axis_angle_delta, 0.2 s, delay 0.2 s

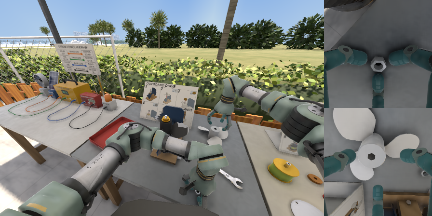R 637 -276 126, 0 0 -100, -75 66 0, 70, tips 0 -43 145, 37 22 145, -38 22 145. L 329 -119 3, 0 0 -100, 45 89 0, 34, tips 0 25 132, 22 -12 133, -21 -12 132. Base. Camera 112 6 535, 85 9 -52, 10 -100 0

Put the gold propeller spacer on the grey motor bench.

right position: 0.2 0.0 -0.1; rotation: -0.25 0.97 0.05 0.1; gripper: 7.0; thumb: 0.0 0.0 0.0; index: -0.1 0.0 0.1; middle: 0.0 0.0 0.0
left position: 1.3 0.9 9.7; rotation: -0.04 0.79 0.61 0.1; gripper: 4.2; thumb: 0.0 0.4 0.1; index: 0.3 -0.2 0.0; middle: -0.3 -0.3 0.1
base: 0.0 0.0 0.0
